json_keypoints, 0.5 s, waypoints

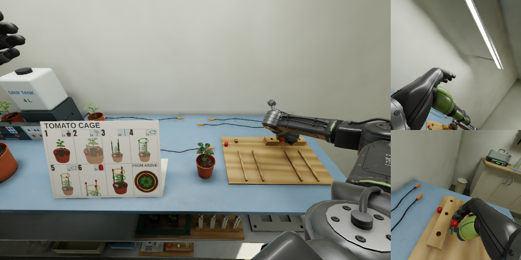R 376 -690 901, 29 -29 -91, -57 -82 8, 15, tips 14 32 125, 19 64 126, 3 62 127, -10 40 66, -22 39 60. L 400 74 1380, -33 -94 7, -90 29 -34, 96, tips 15 12 123, 21 -106 124, 4 -106 125, -13 -107 122, -28 -104 102. Base. Head -30 40. Camera 96 -45 1424, 66 -38 -64, -50 -87 0
{"right": {"points": [341.0, -655.7, 1010.3, 385.5, -675.6, 899.3, 365.5, -704.5, 902.0], "thumb": [14.3, 32.3, 124.8], "index": [18.8, 63.6, 126.5], "middle": [3.3, 61.6, 127.4], "ring": [-9.7, 40.2, 66.3], "little": [-21.6, 39.1, 59.8]}, "left": {"points": [439.6, 187.1, 1371.6, 348.2, 90.7, 1360.6, 452.3, 57.4, 1399.7], "thumb": [15.0, 12.0, 123.1], "index": [21.1, -105.6, 124.2], "middle": [4.0, -106.2, 125.3], "ring": [-12.6, -106.9, 121.5], "little": [-28.1, -104.4, 102.2]}, "base": [0.0, 0.0, 0.000], "head": [-0.524, 0.696]}

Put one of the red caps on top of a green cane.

{"right": {"points": [367.4, -600.1, 1083.2, 414.3, -612.7, 973.0, 408.5, -631.9, 974.6], "thumb": [14.1, 34.1, 124.5], "index": [18.6, 62.4, 126.3], "middle": [3.6, 60.7, 126.4], "ring": [-9.8, 40.2, 66.7], "little": [-21.4, 39.1, 59.4]}, "left": {"points": [439.8, 186.9, 1371.4, 348.5, 90.5, 1360.4, 452.5, 57.3, 1399.6]}, "base": [-0.1, -0.2, 0.000]}
